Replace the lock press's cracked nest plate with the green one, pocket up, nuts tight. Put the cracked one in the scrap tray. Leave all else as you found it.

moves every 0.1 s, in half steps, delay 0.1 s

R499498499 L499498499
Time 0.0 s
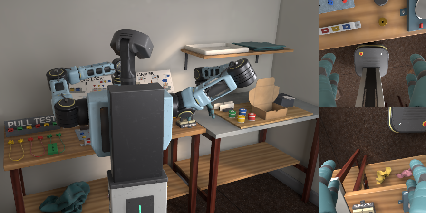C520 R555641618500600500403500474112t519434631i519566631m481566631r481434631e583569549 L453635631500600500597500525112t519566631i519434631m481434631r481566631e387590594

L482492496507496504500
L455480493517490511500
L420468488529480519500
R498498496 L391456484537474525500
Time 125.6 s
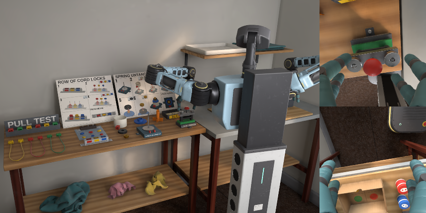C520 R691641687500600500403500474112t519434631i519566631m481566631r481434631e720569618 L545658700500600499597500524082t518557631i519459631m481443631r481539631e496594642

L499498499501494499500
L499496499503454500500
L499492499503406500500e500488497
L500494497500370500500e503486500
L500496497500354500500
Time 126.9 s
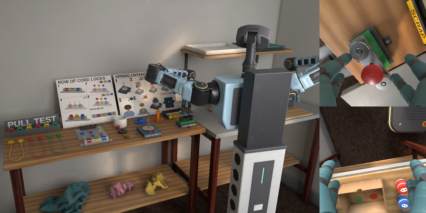C520 R691641687500600500403500474112t519434631i519566631m481566631r481434631e720569618 L545663700500600500523500597082t518557631i519459631m481443631r481539631e497593643

L500500497500654500500i499510500r502492500
L500496497500648500500i498515501r503485501e497502497
L500478497501606499500i497513501r504486501
L500462497501550499500i496504500r505494500
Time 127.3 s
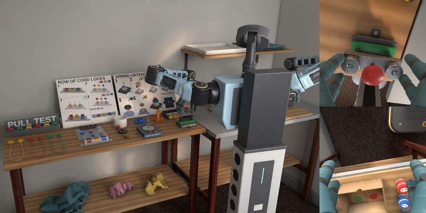C520 R691641687500600500403500474112t519434631i519566631m481566631r481434631e720569618 L545663700500600500588500547088t518557631i519453631m481443631r481549630e496595643

L499462499500472500500i500506500r500496500
L499474499500410500500
L499486499500370500500
L499494499500354500500i500502500
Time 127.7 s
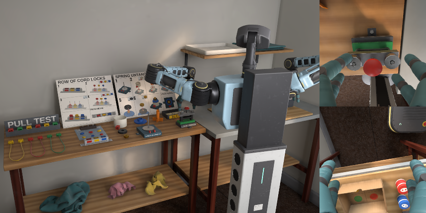C520 R692641687500600500403500474112t519434631i519566631m481566631r481434631e720569618 L545658700500600500590500545080t518557631i519462631m481443631r481540631e496593642

L500502497500348500500e504488501
L500510497500356500500
L500526497500396500500
L501538499500450500500
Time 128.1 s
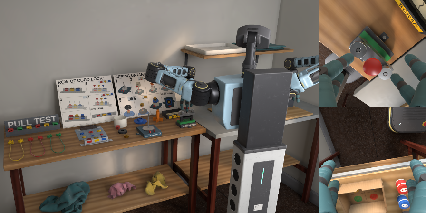C520 R691641687500600500403500474112t519434631i519566631m481566631r481434631e720569618 L545658700500600500525500597078t518557631i519463631m481443631r481539631e497591642

L499534499500528500500
L499518499500592500500
L499504499500632500500e499510501
L499500499500648500500
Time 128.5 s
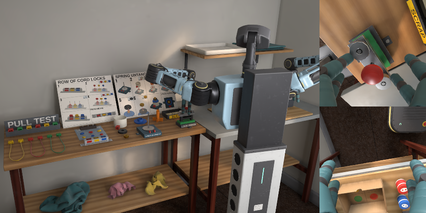C520 R691641687500600500403500474112t519434631i519566631m481566631r481434631e720569618 L545663700500600500523500597080t518557631i519461631m481443631r481539631e497593643

L499500499500654500500i497512500r502490500
L499496499501648499500i496516501r503486501e499502499
L500480497501606499500i495514501r504488501
L500462497501558501500i495505500r505495501
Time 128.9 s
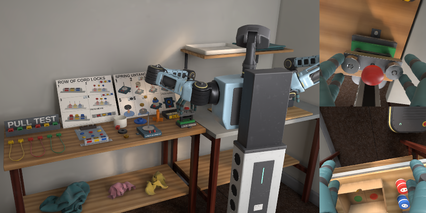C520 R691641687500600500403500474112t519434631i519566631m481566631r481434631e720569619 L545663700500600500588500547088t518557631i519453631m481443631r481549630e497595643

L500464497i500505500r500495500
L500478497500506500500
hold
L499498499
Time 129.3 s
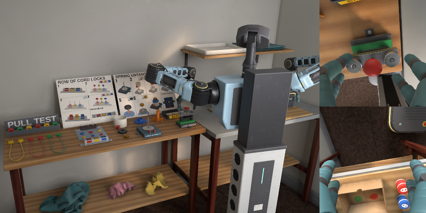C520 R692641687500600500403500474112t519434631i519566631m481566631r481434631e720569618 L545658700500600500597500523079t518557631i519462631m481443631r481540631e496592642

hold
hold
L500468494t500505500i500473500m500494500r500524500
L501438487t500509500i500470500m500491500r500527500
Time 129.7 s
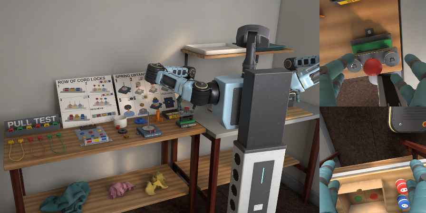C520 R691641687500600500403500474112t519434631i519566631m481566631r481434631e720569618 L545658700500600500597500523078t518557631i519464632m481443631r481539631e496592642

L510416460
L517416430
L519432419
L517452427r500502500
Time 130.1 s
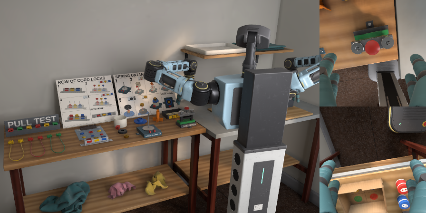C520 R692641687500600500403500474112t519434631i519566631m481566631r481434631e720569618 L547645693500600501597500523112t518566631i519435632m481434631r481565631e495589638

L510476452
L505490474
hold
hold
